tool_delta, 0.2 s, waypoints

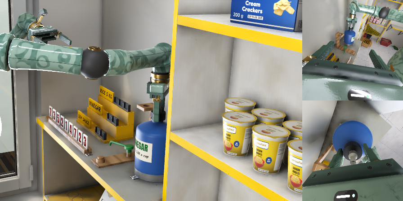R 50 496 1493, 0 100 0, -24 0 -97, 62. L -364 320 1816, 73 28 -62, -65 5 -75, 110. Base. Camera 1539, 1 28 96, 100 -5 0

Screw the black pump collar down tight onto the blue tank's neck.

R500498500500500396500 L500500500 B500500500
